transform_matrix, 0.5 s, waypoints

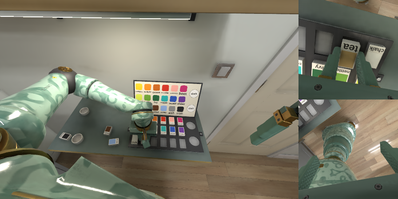R 294 -186 346, 0 0 -100, 0 -100 0, 110. L 327 155 38, 0 0 -100, -34 94 0, 29. Base. Head 24 46. Camera 113 33 564, 63 28 -72, 41 -91 0
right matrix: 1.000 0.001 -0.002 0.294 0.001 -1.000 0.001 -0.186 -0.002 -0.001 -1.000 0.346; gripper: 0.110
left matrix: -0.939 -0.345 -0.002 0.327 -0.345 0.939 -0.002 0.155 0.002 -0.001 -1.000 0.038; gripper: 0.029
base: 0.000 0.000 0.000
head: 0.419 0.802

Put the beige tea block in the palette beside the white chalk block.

left matrix: -0.942 -0.336 -0.001 0.325 -0.336 0.942 -0.002 0.155 0.002 -0.001 -1.000 0.030; gripper: 0.001
head: 0.417 0.802
